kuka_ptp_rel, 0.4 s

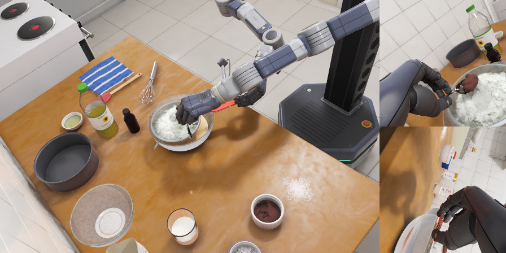R joints 18 74 -95 92 3 -57 9, 624 17 98, 85 -33 -41, 37 93 2, 22, tips 15 26 125, 21 64 125, 4 61 126, -12 57 122, -28 59 109. L joints -18 82 46 21 -9 -39 -35, 825 -3 153, 40 -26 -88, -81 34 -47, 2, tips 16 -37 125, 24 -55 126, 6 -55 126, -10 -41 60, -22 -40 55. Torso joints 452. Camera 1116 610 928, -28 -58 -77, -77 61 -18

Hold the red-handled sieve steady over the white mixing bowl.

R: GRIP(7.0)
L: PTP_REL {A1 -3.33, A2 0.75, A3 -2.74, A4 0.45, A5 -7.61, A6 4.93, A7 -5.29}
L: GRIP(0.0)
L: SET_thumb({thumb_x -0.9, thumb_y 0.3, thumb_z 0.2})
